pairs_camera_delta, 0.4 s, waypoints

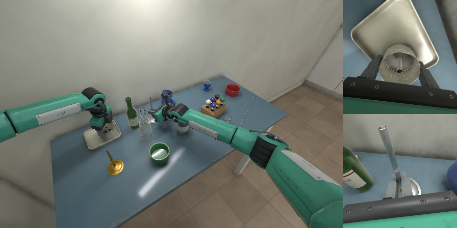R -112 -15 855, -72 -5 69, 59 -57 57, 7. L -322 82 775, -3 71 71, 17 -69 70, 74. Base. Camera 631, 0 -72 -69

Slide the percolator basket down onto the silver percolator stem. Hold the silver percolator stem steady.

R: position x=+0 y=+0 z=+0 rotation rx=+0.1 ry=+0.1 rz=+0.1 grip=-7 | L: position x=+0 y=-11 z=-10 rotation rx=-0.1 ry=+0.0 rz=+0.0 grip=-10
